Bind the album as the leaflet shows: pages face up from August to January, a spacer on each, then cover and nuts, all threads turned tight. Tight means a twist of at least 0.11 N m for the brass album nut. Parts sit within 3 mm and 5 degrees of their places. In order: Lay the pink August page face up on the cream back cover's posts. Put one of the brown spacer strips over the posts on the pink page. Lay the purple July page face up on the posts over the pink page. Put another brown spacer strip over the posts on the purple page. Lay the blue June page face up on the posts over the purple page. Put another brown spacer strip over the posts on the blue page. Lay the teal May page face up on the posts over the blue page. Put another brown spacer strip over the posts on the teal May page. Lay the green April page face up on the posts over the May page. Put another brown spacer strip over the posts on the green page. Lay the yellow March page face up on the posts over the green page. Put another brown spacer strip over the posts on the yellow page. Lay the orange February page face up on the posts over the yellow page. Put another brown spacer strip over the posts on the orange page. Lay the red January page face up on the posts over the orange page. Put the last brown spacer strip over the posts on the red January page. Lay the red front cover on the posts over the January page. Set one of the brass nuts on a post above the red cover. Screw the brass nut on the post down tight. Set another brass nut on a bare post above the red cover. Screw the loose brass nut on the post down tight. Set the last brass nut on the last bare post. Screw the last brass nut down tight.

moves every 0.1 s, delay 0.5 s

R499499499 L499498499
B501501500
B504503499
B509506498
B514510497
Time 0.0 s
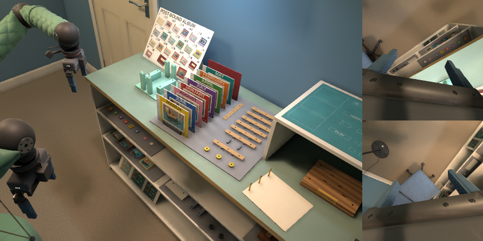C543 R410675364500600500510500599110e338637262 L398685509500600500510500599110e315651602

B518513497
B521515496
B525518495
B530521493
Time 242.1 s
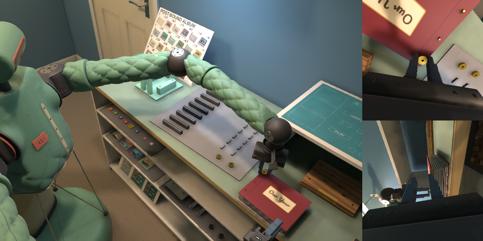C543 R580722369575499567507599493026e426672299 L580725422500600501414500550019e499665521

L499498501500554501500e502510486
L499498501500550500511
L499498501500532500500
hold
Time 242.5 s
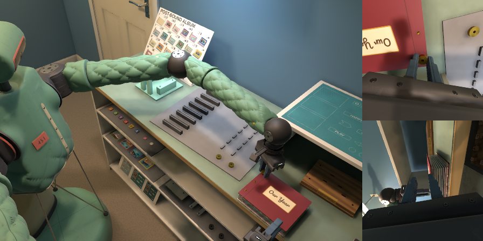C543 R580722369574499567507599493026e426671299 L580725422500600501474499597019e500667521

hold
L499499501500496500500
L499499501500478500500
L499499501500458500500
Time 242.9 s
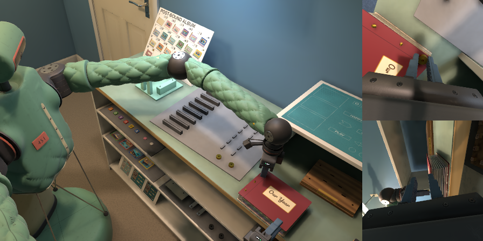C543 R580722369574499567507599493026e426672299 L580725422500600501548499588019e500668521

L499498501500447499500
L499498501500446499500e499500490
L499498501500446500500
L499498501500447500500
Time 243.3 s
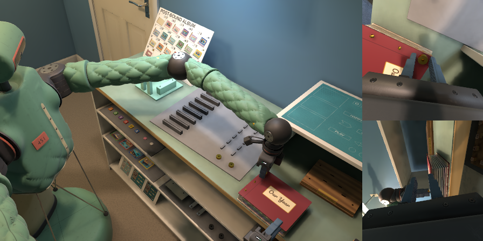C543 R580722369575499567507599493026e426672299 L580725422500600501556499583030e500669521

L499498501500445499500
L499498502500445499500
L499498502499446499500e501500489
L499499501499446499500
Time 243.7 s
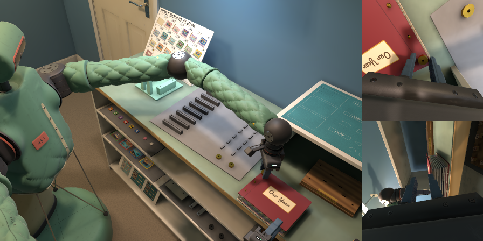C543 R580722369574499567507599493026e426672299 L580725422500600501491499600030e500667521

L499498501500446499500
L499498501500445500500
L499498501500445500500
L499498501500446500500
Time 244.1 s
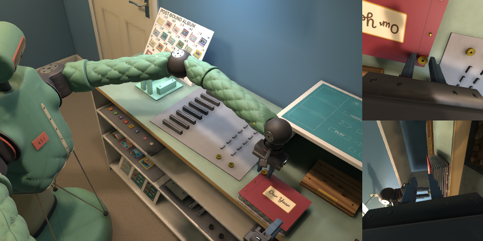C543 R580722369574499567507599493026e426672299 L580725422500600501424499565030e500665521

L499498501500446499500e500500487
L499498501500449499500
L499498501500467500500
L499498502500487500500
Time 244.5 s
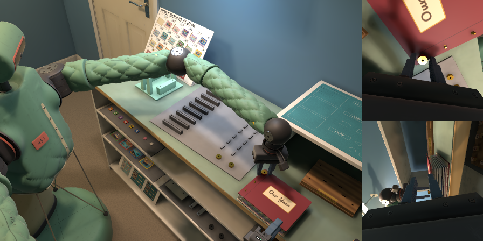C543 R580722369575499567507599493026e426672299 L580725422500600500400500492030e499662521

hold
L499499502500500500470
hold
hold
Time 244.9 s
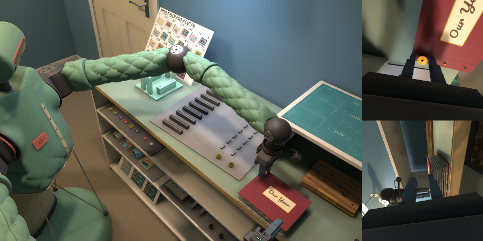C543 R580722369574499567507599493026e426672299 L580725422500600500433501425030e498660520

L499498501
hold
hold
L499498501499522500500
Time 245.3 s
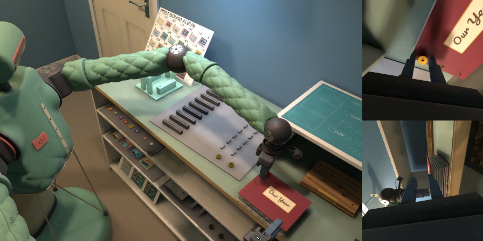C543 R580722369574499567507599493026e426672299 L580725422500600501443500418030e498659520

L499498501499544500500
L499498501500554500500
L499498501500553500500e503513489
L498498500499555500500
L498498501499554501500
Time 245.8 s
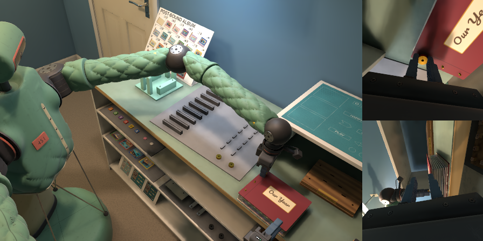C543 R580722369574499567507599493026e426672299 L580725422500600501441500419019e498659520

L499498501500554501500
L499498501500555501500
L499498501500554501500
L498498501500554501500e502510487
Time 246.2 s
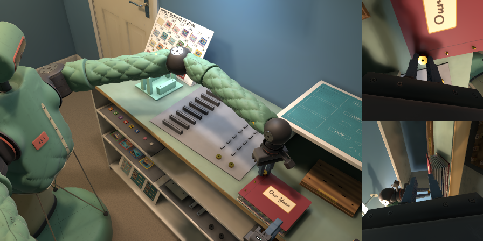C543 R580722369574499567507599493026e426672299 L580725422500600500401500484019e499662521

L498498501500554501500
L498498501500555501500
L499498501500555501500
L499498501500555501500
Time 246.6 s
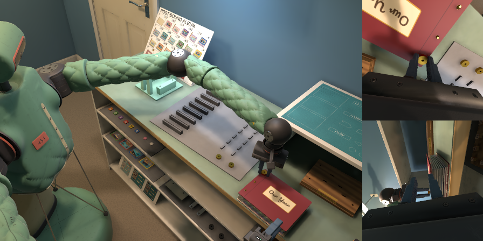C543 R580722369575499567507599493026e426672299 L580725422500600500419500558019e499665521

L499498501500554500500
L499498501500550500511
L499498501500533500500
hold
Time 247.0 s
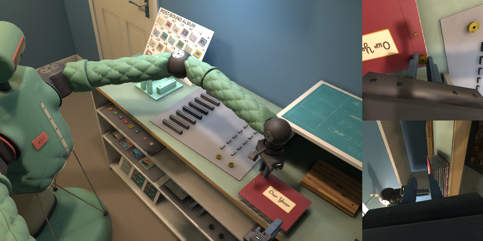C543 R580722369575499567507599493026e426671299 L580725422500600500483500599019e500667522

hold
L499499501500496500500
L499499501500478500500e500503488
L499498501500458500500
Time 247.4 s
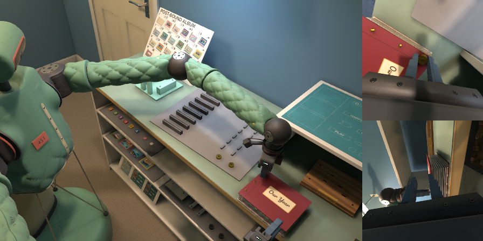C543 R580722369574499567507599493026e426671299 L580725422500600501554499584030e500669522

L499498502500448500500
L499498501500446500500
L499499501500446500500
L499498501500445499500e500499488
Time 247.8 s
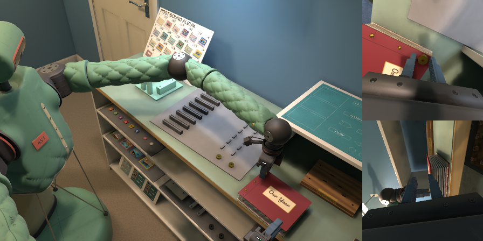C543 R580722369574499567507599493026e426672299 L580725422500600501554499584030e500669521

L499499501500446499500
L499497501500445499500
L498499501500445500500
L499498501500446500500
